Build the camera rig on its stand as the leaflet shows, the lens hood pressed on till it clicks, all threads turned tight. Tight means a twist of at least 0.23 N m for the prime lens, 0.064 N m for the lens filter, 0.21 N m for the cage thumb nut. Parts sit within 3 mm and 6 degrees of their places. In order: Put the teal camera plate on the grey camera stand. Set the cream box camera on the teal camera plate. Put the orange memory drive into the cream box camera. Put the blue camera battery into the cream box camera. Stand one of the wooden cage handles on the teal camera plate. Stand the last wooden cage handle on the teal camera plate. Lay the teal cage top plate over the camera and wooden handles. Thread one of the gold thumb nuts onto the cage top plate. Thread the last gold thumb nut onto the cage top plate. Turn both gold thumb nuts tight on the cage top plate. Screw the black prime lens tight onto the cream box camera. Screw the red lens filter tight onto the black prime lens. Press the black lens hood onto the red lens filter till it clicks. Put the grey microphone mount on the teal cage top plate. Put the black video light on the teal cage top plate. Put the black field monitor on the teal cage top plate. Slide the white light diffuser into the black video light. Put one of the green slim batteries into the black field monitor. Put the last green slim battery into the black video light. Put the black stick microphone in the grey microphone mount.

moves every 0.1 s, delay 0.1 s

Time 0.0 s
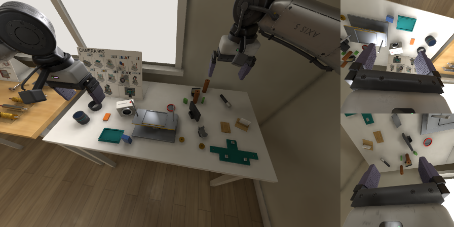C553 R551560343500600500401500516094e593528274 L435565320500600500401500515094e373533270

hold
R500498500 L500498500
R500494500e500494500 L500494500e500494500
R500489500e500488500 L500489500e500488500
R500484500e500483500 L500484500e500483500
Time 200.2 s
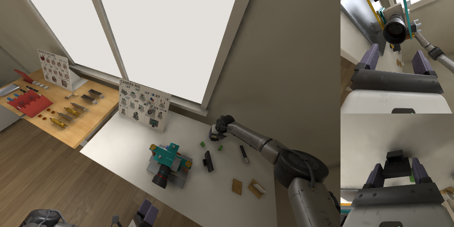C553 R581683343500600500598500481062e604599273 L482659251548504588545413479082e383643233

R500500500500500500490
R500500500500500500490
R500500500500500500490
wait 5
R500486500e506488501
R498470499
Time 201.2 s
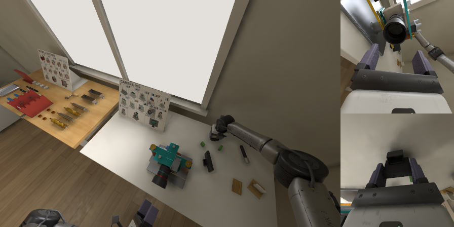C553 R581683343500600500598500481057e604599273 L482659251548504588545413479082e383643233

R495454498
R489446495499502500500
R480445490499503500500
R472449486500504500500
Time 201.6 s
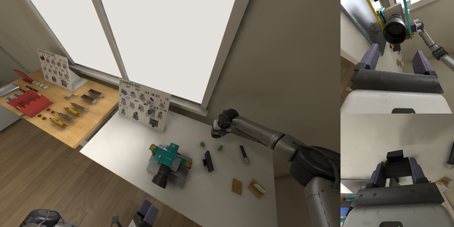C553 R579665341500600500598500480057e611588273 L482659251548504588545413479082e383643233

R463456482500504500500
R457463479499504500500
R452470476499504501500
R449476475500504501500e488485510
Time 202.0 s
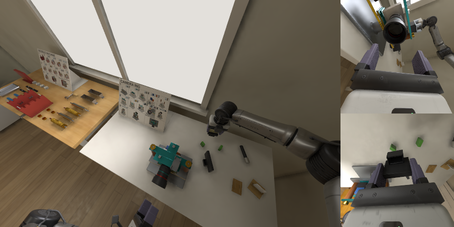C553 R564645334501600500597499474057e613577273 L482659251548504588545413479082e383643233

R447479474500504500500
R447480474499504500500
R447480474499503500500
R447480474500503500500
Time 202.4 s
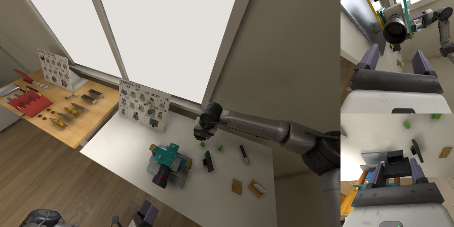C553 R541636322500600501595500468057e607572277 L482659251548504588545413479082e383643233

R447480474500504501500
R448480475500504501500
R448482475500504500500e462488516
R448483474500504500500e459488515
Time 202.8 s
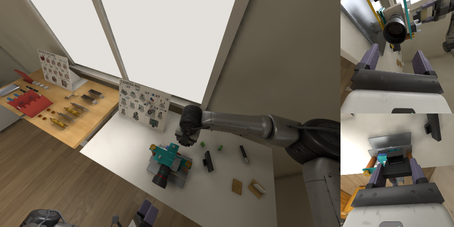C553 R518627311500600501593500463057e594568284 L482659251548504588545413479082e383643233

R449488474500503500500e458492513
R453495476499502500500e458498511
R463504482e466503508
R475512488500501501500 Le500501500
